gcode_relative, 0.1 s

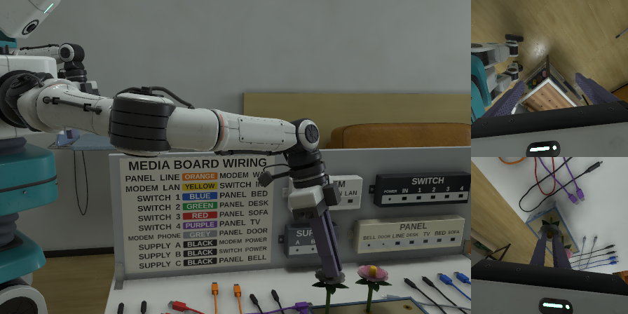R 359 -719 168, 6 -32 -95, 98 21 -1, 15. L 381 205 314, 5 -14 -99, 95 30 0, 128. Base. Camera -272 -1004 538, 74 63 -23, 65 -76 2

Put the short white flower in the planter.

T1 G91 G1 X0.0 Y0.0 Z0.0 A0.0 B0.0 C0.0 S26.3
